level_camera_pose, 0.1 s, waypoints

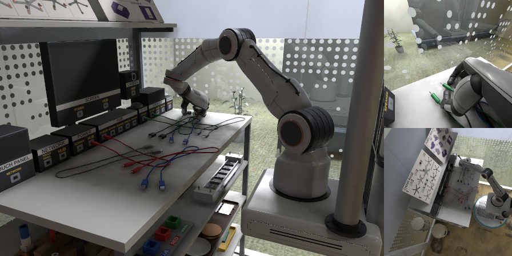R 3 417 1552, -16 87 47, 95 0 31, 7, tips 24 46 154, 25 88 156, 9 61 105, -14 57 94, -31 55 85. Base. Camera 415, 0 30 95, 100 1 0
R501604638484587547595500531007t500500500i500500500m500500500r500500500l500500500 B500500500

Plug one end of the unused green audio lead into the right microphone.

R501605638484587547595500533000t500505501i501493501m500501500
